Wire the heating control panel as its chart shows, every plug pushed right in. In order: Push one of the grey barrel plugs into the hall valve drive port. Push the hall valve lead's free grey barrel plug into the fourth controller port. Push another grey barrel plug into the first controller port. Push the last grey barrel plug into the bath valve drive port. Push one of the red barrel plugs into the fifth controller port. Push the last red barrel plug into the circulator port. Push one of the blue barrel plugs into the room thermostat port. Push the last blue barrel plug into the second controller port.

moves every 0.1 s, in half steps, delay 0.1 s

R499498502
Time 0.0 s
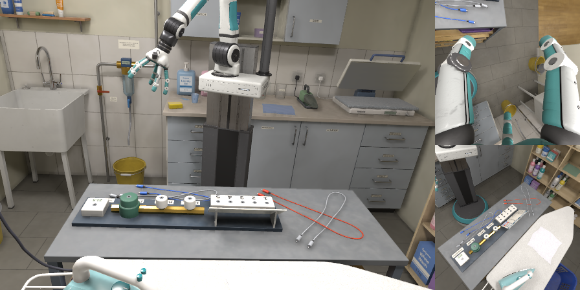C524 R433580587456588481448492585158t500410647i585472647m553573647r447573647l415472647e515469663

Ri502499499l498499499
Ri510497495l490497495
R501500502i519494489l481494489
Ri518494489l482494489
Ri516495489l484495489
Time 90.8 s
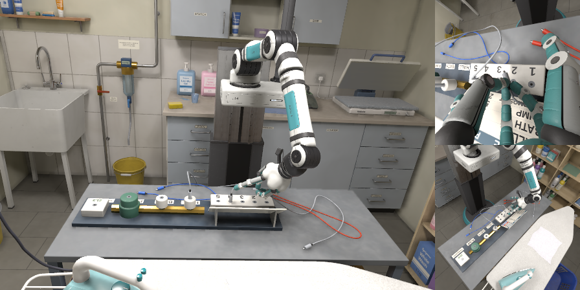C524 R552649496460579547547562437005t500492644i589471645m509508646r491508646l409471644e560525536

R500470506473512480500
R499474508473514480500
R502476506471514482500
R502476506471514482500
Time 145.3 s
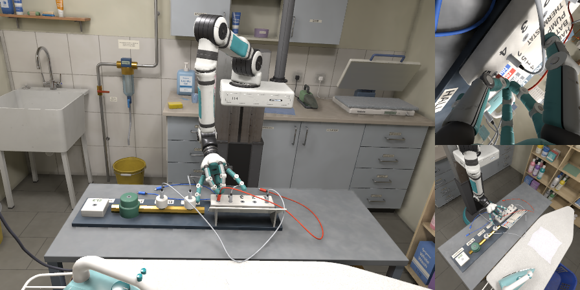C524 R516656498522557421486421440001t500493643i590471645m508505645r493508646l411471645e502519547

R500500506516498525500
R500500506516498525500r504496497
R498500504516498525500
R498502504514498523500
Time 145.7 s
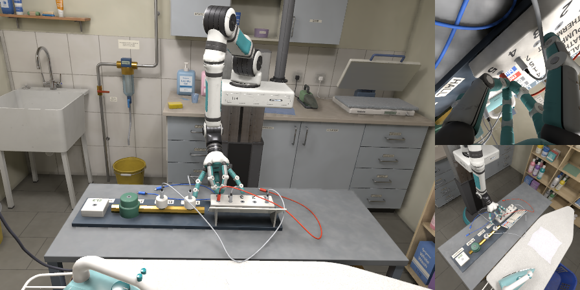C524 R515657499511569428502428431002t500493643i590471645m508505645r493508646l411471645e510512547

R498502504509498515500m494498498
Rt500501500
hold
R498500500
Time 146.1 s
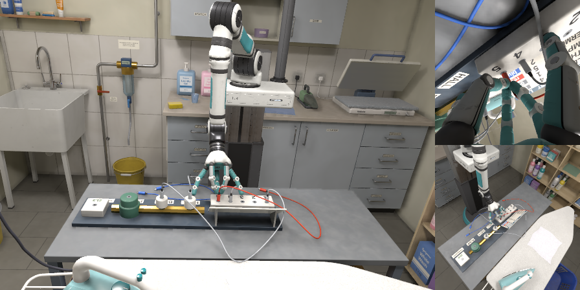C524 R515657499507572431507431428002t500493643i590471645m508506646r492508646l411471645e512510547

Rt500502499
hold
hold
R498502502m494497497
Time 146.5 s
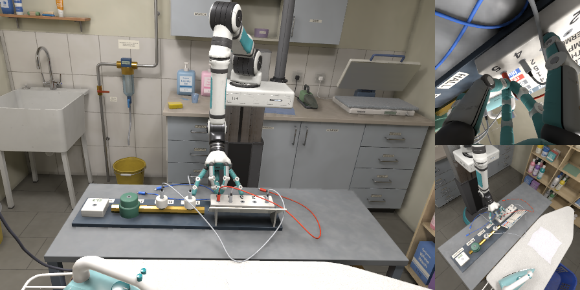C524 R515657499507572431507431428001t500494643i590471645m508506646r492507646l411471645e512510547

R498506504
R498508504
R498510504
R498512504
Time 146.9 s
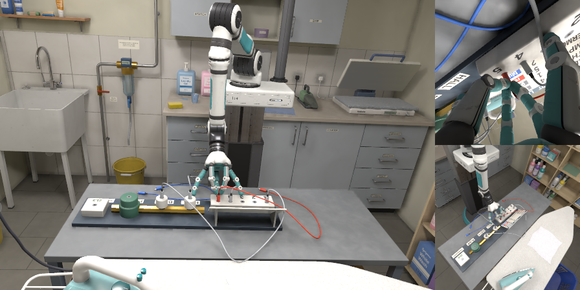C524 R515658499507572431507431428002t500494643i590471645m508507646r492508646l411471645e512511547

R498516506t500499501i501499499m495497498r505498498l498499499
Rt500498501i504498498l495498498
Ri506496497l494498497
R500510500i506496497l494498497
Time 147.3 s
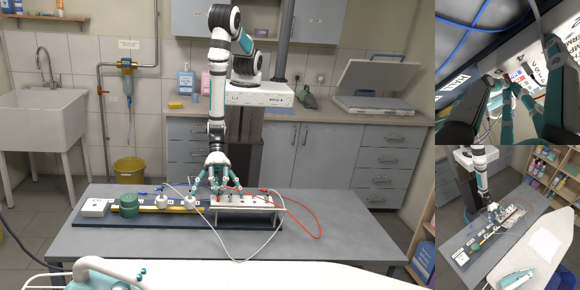C524 R514659500507571430507430429006t500493644i592473644m508510648r492510647l407470643e511512547

R500506498i505496497r505495496
Ri503497498l497499498
hold
Ri502499499
hold
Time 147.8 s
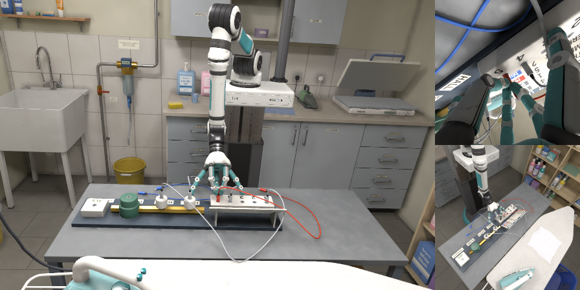C524 R514658500507572431507430429005t500493644i598468641m507509647r491509647l402468640e511512547

Rl499500500
Rr505496497
R500506500t500495501i504499497m499499497r502500498l495498497
R500504498t500488503i510497493m504506499r497506500l489496492
R500502500t500484503i514496489m507510500r494510500l488496491
R500500502502500500500t500487502m507510501r494511501l489497491
R500498504r496507500
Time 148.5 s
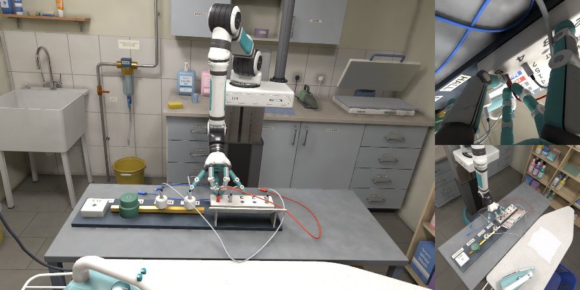C524 R514659499507573432507431428023t500480646i609465633m511515646r488515646l391465633e512512547

R500496506i503499497m502503500r498503500l497499497
R497496510
R497496512
R497492514i503499497
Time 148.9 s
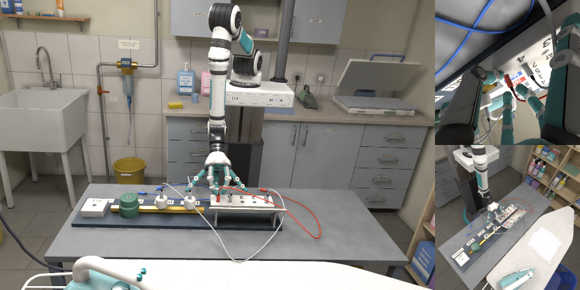C524 R514659501507573432507432427033t500475647i611465631m515520647r486520646l387463629e511511547

R497488518
R497484520
R499478520
R499474516i502499498
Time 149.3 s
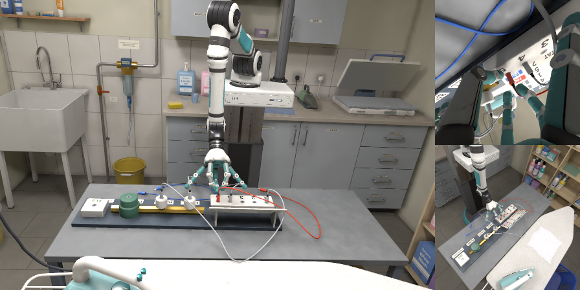C524 R514656504507573432507431428033t500475647i612464631m515520647r486520646l387463629e510508550

R497474510
R498486506
Ri500500499
hold
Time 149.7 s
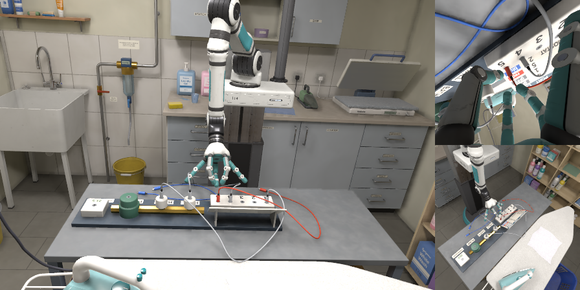C524 R513652506507573432507432427033t500475647i613464629m515520647r486520646l387463629e511505552

hold
R504482506498500500500t500503500i502499498m498498500r501499500
R507466509498500502500t500501500m499499500r501500500
R519444513502494506500t500505498i502499498m497497498r502497499l502501502
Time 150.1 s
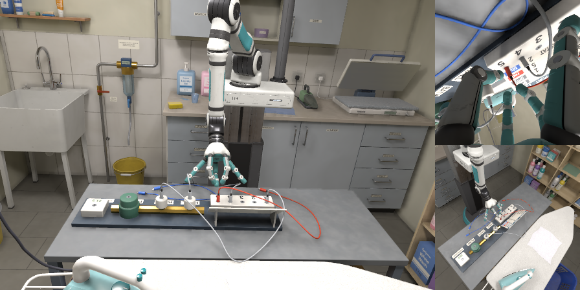C524 R514650506507572431507431428031t500477647i609465632m514519647r486520646l387463629e512502554

R533430518507488511500t500502500i503499497m499499500r500499500l499500500
R543436521515484513500t500501500
R549452520521480516500t500502499i502499498m499498499r501498499l501500501
R551466516523480516500t500500501i503499497m500499500r500500501l501500500
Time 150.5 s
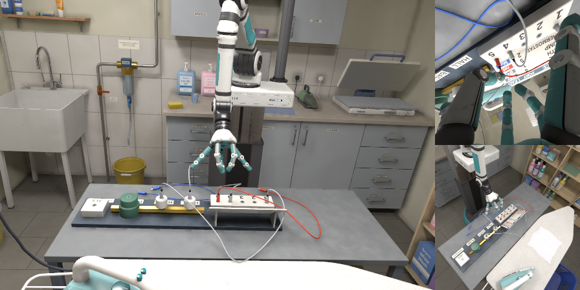C524 R521637510507578438520438424028t500479646i610464632m513518646r486518646l387464629e524486567

R549476514523480516500t500501500r501500500
R547484513525480516500t500503499i501500499m498498499r502498499l500500499
R545490513525480514500t500499500i503499497m500500501r501499500l498499498
R545494511525480514500l498499498
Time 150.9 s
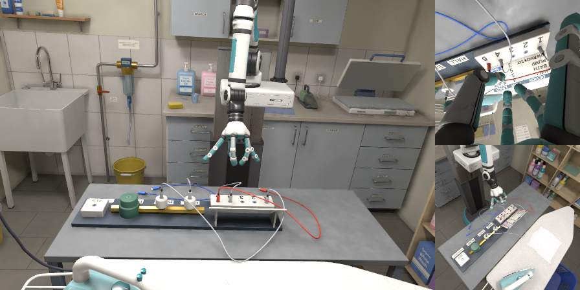C524 R532633513505589454539456419024t500481646i610464632m512516646r488517646l392465633e535480574

R541498509525480516500t500498501m501501501
R541500511525482518500l496499496
R541502511525482516500i503499497
R539506511525482516500
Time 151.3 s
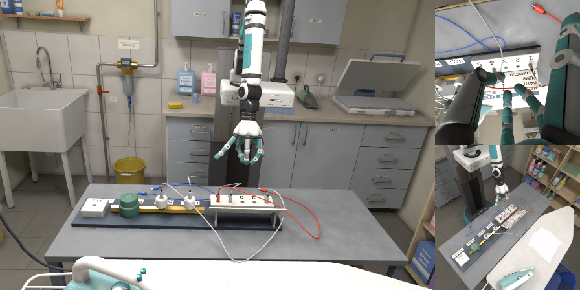C524 R542632516498596472554477419026t500479647i611464631m512517647r488517646l391465633e543479575

R539508511525484516500l498499498
R537508511525484518500
R537508511525486520500
R537510511525486520500l496499496
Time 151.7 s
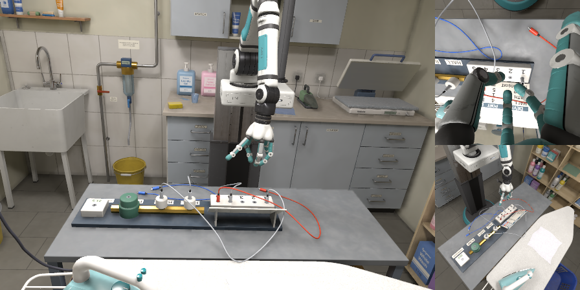C524 R550634518488599490566501425026t500479647i611464631m513517647r488517646l392465633e551482570

R535512509525486520500
R533514508525486520500
R533516510525488520500
R535518513525488520500
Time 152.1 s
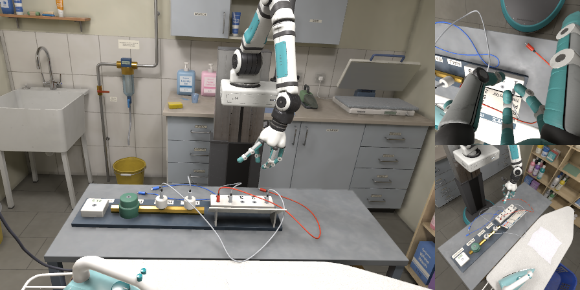C524 R558637520472596506571525434026t500479647i611464631m513517647r488517646l391465633e560489563

R535520513525488522500
R533524510525490522500
R533526512523490522500
R533530514522490524500
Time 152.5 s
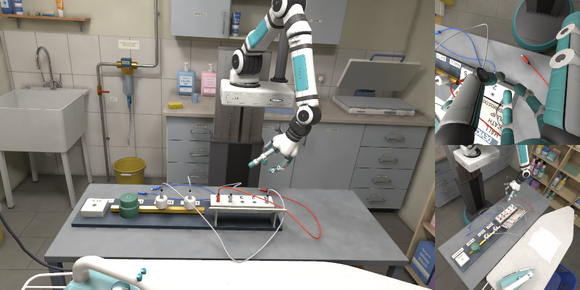C524 R566642523456587521570548447026t500479647i611464631m513517647r488517646l391465633e572501556

R533534514522490524500
R531544516522492524500
R527552518522492524500
R517560519517494519500
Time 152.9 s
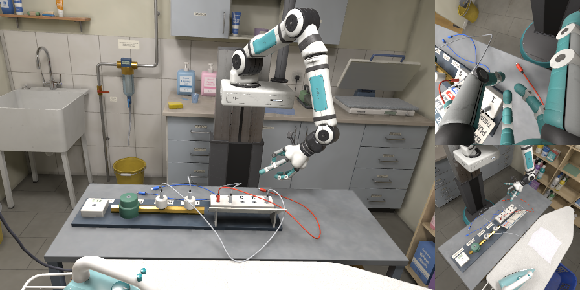C524 R573650526439573531562569462026t500479647i611464631m513517647r488517646l391465633e585519549

R509562521511496511500
R499548516508498505500
R493530512504498502500
R494512506
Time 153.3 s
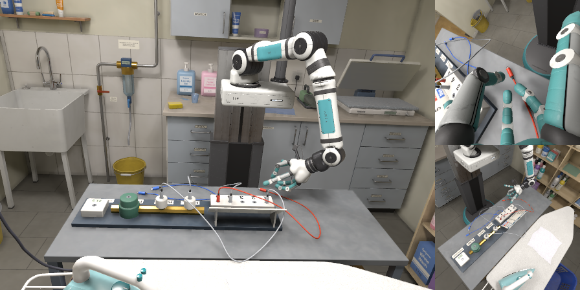C524 R574662530432564535557577470026t500479647i611464631m513517647r488517646l392465633e590532547

R498502502
hold
hold
R490504505
R481510509
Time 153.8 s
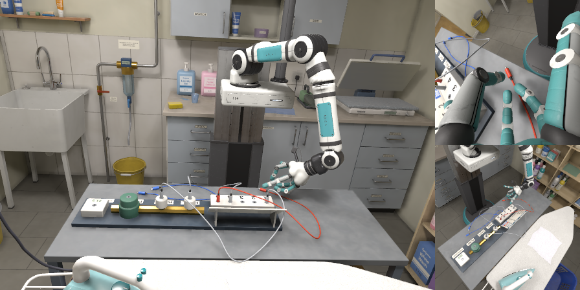C524 R574663530432564535557577470026t500479647i611464631m513517647r488517646l392465633e589532547

R473516512
R469520514
R475522512
R485520507
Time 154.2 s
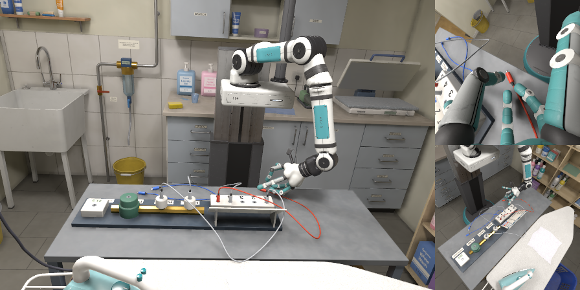C524 R568667532432564535557577471026t500479647i611464631m513517647r488517646l392465633e588534545

R492516503
R496510504
R494506504
R492502505
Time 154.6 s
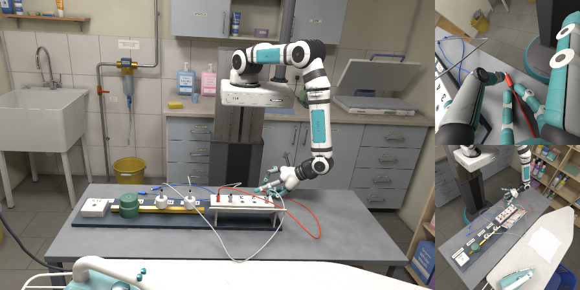C524 R567671533432564535557577471026t500479647i611464631m513517647r488517646l392465633e588537544

R490502505
R492504505t500502500i501500498m499499500r501499500
R496508504t500505500m496496500r503497500
R500512502t500508500m495494500r505495501
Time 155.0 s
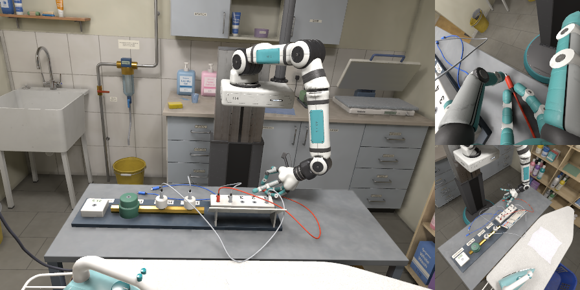C524 R566672533432565535557576470022t500480647i611464631m512515646r488515646l392465633e588537544

R500512502t500505500i503499497m497498501r503498501
Rt500505500m496498501r504499501
Rt500501499m498502500r502502500
Rt500504497i502499498m496500498r504500498l497499498
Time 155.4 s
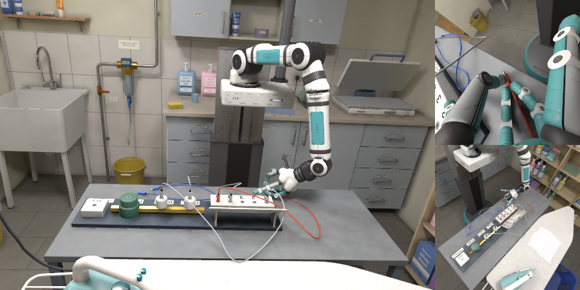C524 R566673533432565535557576470009t500487647i610465632m510508646r490508646l392465633e588538544

Rt500504497i499500501m496500498l501500500
R496500504t500503498i497501502l502501502
R496498504i497501503l505502504
R496496504i497501502l506502505
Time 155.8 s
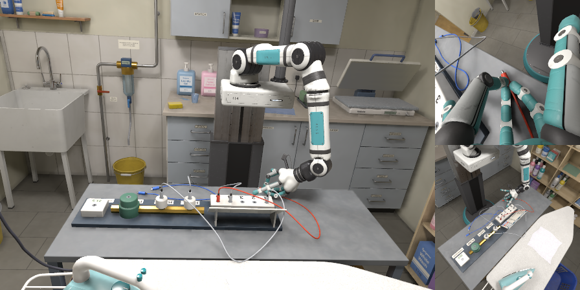C524 R566673533432565535557576470005t500491644i607465634m509507645r491507644l392465634e588538544

R498496504i495501503l504501503
R498496502i496501503l503501502
R498494502i495502503
R498492502i495502503l502501501
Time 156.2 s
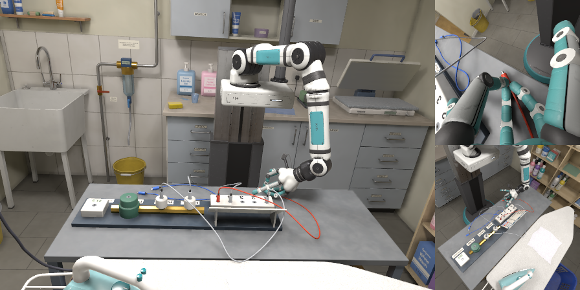C524 R566673533432564535557577470005t500491644i603466637m509507645r491508645l397467638e588537544

R500488502l503501502
R500484502l503501502
R498476502l503501502
R498470502
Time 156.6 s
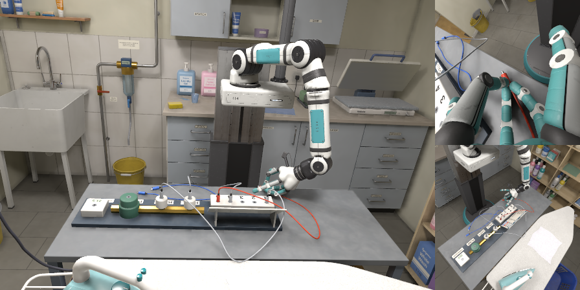C524 R566670533432564535557577470005t500491644i598468640m508508645r492508645l400468640e587534545

R498468502t500501500i499500501r503499499l502501501
R498470502t500502499i497501502m496498498r504498498l504501502
R498480502i495502503l505501503
Ri494502503l506502503
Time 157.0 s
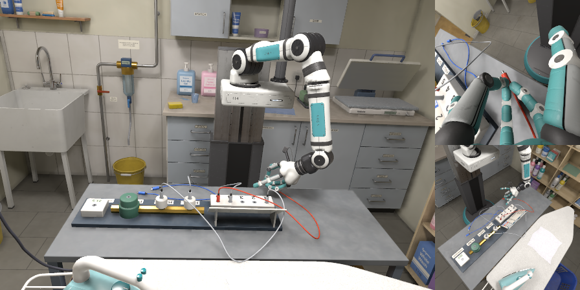C524 R566664533432564535557576470004t500492643i597469641m508507645r492508645l404469641e587529546

Ri494502503l505502503
R498500502l504501502
Rl503501501
Ri498500501
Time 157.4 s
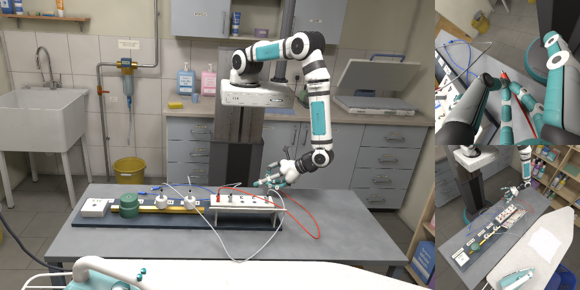C524 R566663533432564535557577470003t500493643i590471644m508507645r492508645l410471645e587530546

hold
R496498504i499500501
hold
hold
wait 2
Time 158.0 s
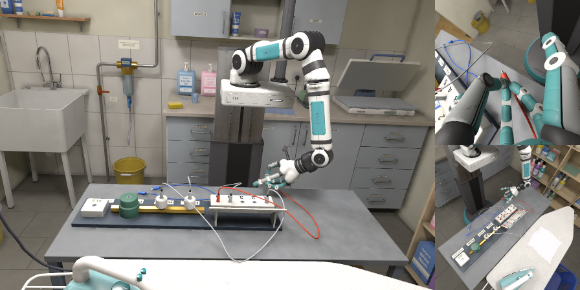C524 R566663534432564535557577470003t500493643i589471645m508507645r492508645l411471645e586529546

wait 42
R498484500
R496464500498500498500
R492436497494502496500
R488412493490504495500
R487400485488506493500
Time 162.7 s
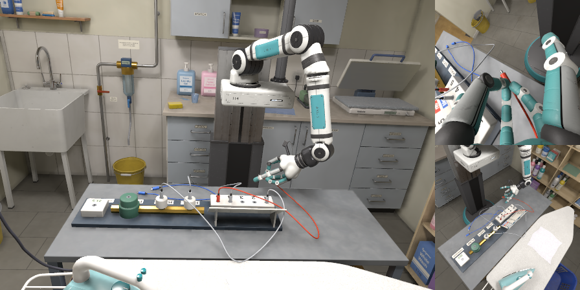C524 R565654533434567534558574468003t500493643i589471645m508507645r492508645l411471645e582517550

R483396481487508491500
R478398474485510491500
R474400470483512491500
R470402466481514491500
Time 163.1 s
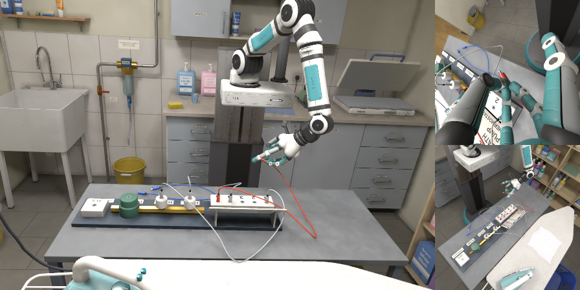C524 R561632527441575530561566456003t500493643i589471645m508506645r492508645l411471645e571497559

R469406460479514490500
R463410455478514492500
R459414453476514492500
R459422451472512492500
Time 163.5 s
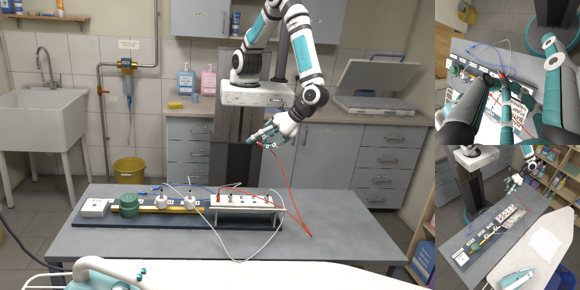C524 R555612518449583523560553440003t500493643i589471645m508506645r492508645l411471645e559484570

R459428453469510492500
R455436455465508491500
R453440455465508491500
R449446452464508493500
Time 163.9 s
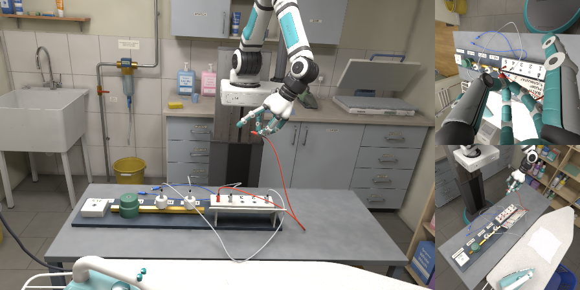C524 R546597506457590505557532425003t500493643i589471645m508506645r492508645l411471645e551476582

R447450450464506495500
R443454450464506495500
R437458449464506493500
R432462447464506493500
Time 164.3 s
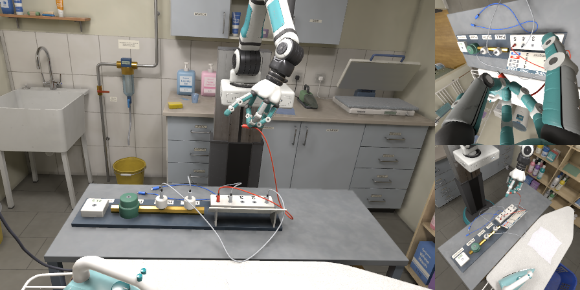C524 R534587494461590483554508416003t500493643i589471645m508506645r492508645l411471645e545473589

R426468445464508495500
R420476444466508496500
R416482446466506494500
R409490449466504494500
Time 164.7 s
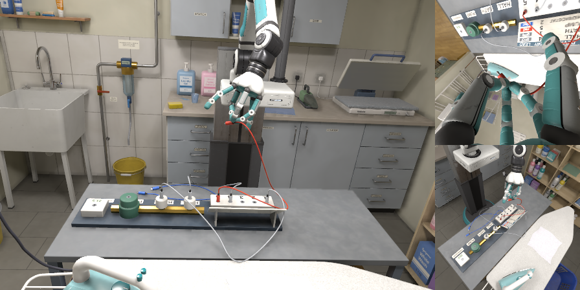C524 R518580481463585462549483414003t500493643i589471645m508506645r492508645l411471645e541473590

R405498455470504494500
R403508461472504492500
R402516465475504490500
R402526473477504490500
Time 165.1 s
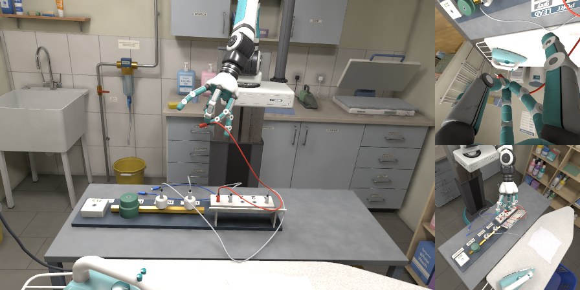C524 R498581470467577446545462419002t500493643i589471645m508506644r492508645l411471645e534475585

R401534483479504488500
R402540491481504487500
R404544497483502485500
R409552506485502483500
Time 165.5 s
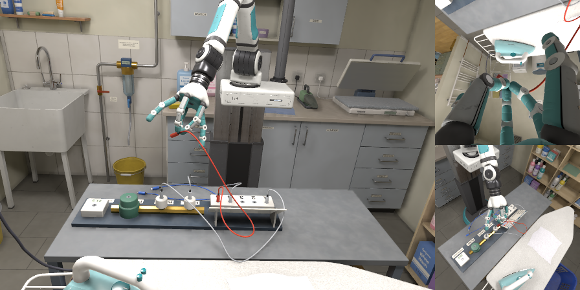C524 R477589466472571436538447424002t500493643i589471645m508506644r492508645l411471645e523480578

R413556514487502481500
R416562520487502481500t500499501m497501499r503499499
R422568527487500481500i501500499m498502500r502500500l499500500
R428572531489500479500t500497502i503499498l497499499
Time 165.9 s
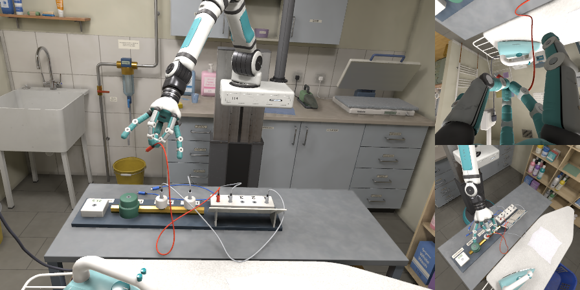C524 R459602468481568429529435430003t500492643i589471645m508506644r492508645l411471645e509488572

R435574535492502477500i506498497m499503501r501501500l494498497
R443578538492502477500i508498496l493497496
R449582540492502477500t500501500i507498496m499501500r501499499l493498496
R455586543492502477500t500497502i518494486m501502502r500501501l481494487
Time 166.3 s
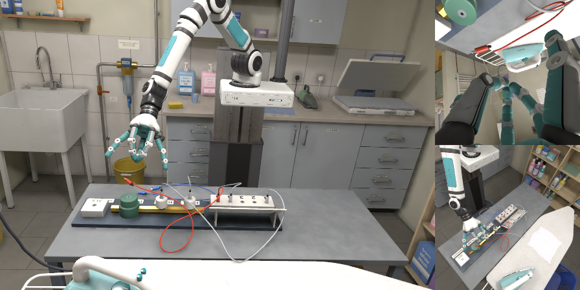C524 R445619476493565425516426434006t500490645i595469642m507508645r493510645l405469642e492501569

R463586543493502479500t500498502m500502501
R473582538495502482500t500501500i512496491m499500500r501499500l489496491
R482572533495502484500t500500501i506498496m499500500r500500501l495498496
R490552525497500490500t500501500r501500500
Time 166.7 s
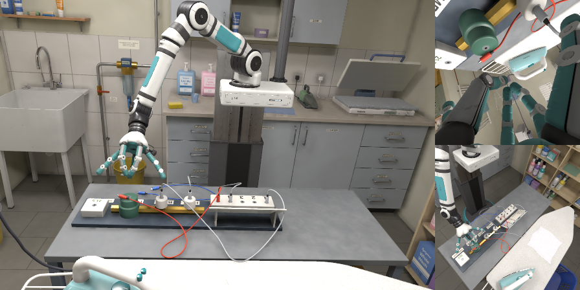C524 R437638484502562422503422438007t500489646i612463630m507509646r492510646l389464631e479516568

R495530518498500494500t500503499i498501501m498498499r502498499l500500501
R499512508t500501500i500500499m499499500r502498500l499500500
Rt500502499i501500499m499499499r502498499l501501501
Rt500498501i504499497m500501501r501500500l500500499
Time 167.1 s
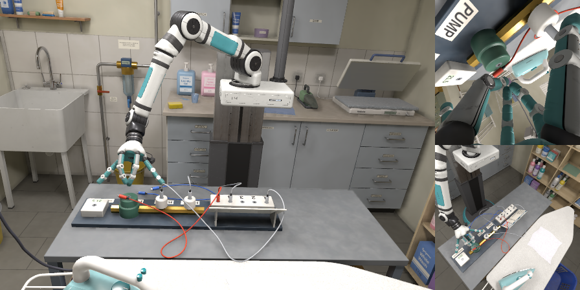C524 R436645487504561421499421439005t500491646i609465633m507509646r493509647l388463630e477520569

Rm499500501r501500500l499500499
Rr501500500
hold
R504496502
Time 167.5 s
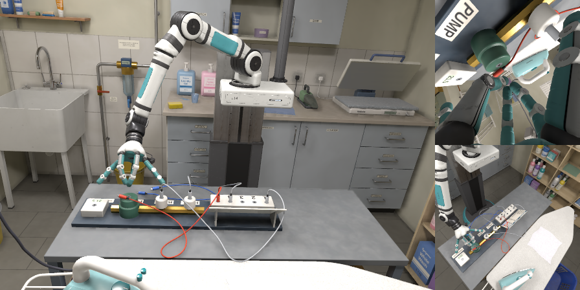C524 R436645486504561421500421439006t500489647i612464629m507509647r493509647l387463629e477520569

R506496502m499500499
R506496502
hold
hold
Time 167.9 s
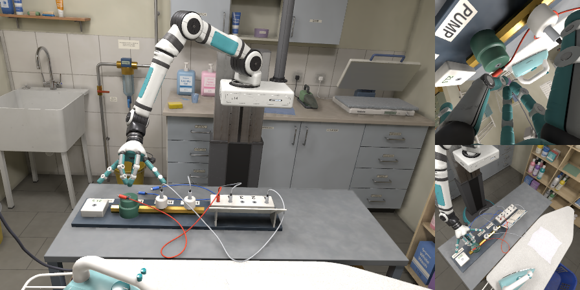C524 R437644486504561421500421439006t500489647i613463629m507509647r493509647l387464629e477519569

R502488504500500502500t500499500m500501500r500501500
R504478506502500506500t500495500m502504500r498503500
R504476504507496515500t500492500m504506500r496506500
R504480500514494523500t500491500m505507500r495507500
R504484498516492527500r496506500
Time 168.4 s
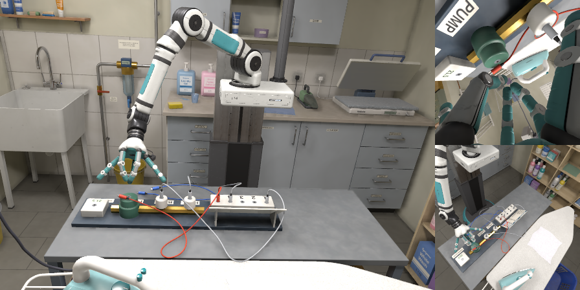C524 R437641487501564424507424436015t500484647i613463629m509512647r491512647l387464629e481514569

R506484498518490529500
R506486498518490529500
R506488498518490527500m500501500
R504488496518490527500
